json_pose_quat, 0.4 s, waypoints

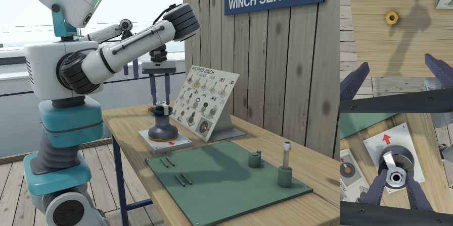R 382 -80 160, 0 0 -100, -78 63 0, 42. L 450 379 219, 0 0 -100, 0 -100 0, 128. Base. Camera -129 -1034 429, 48 83 -28, 86 -51 -5
{"right": {"position": [0.382, -0.080, 0.160], "rotation": [0.000, 0.431, -0.902, -0.001], "gripper": 0.042}, "left": {"position": [0.450, 0.379, 0.219], "rotation": [0.001, 1.000, 0.001, 0.000], "gripper": 0.128}, "base": [0.000, 0.000, 0.000]}

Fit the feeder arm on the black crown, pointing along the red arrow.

{"right": {"position": [0.382, -0.080, 0.153], "gripper": 0.054}}
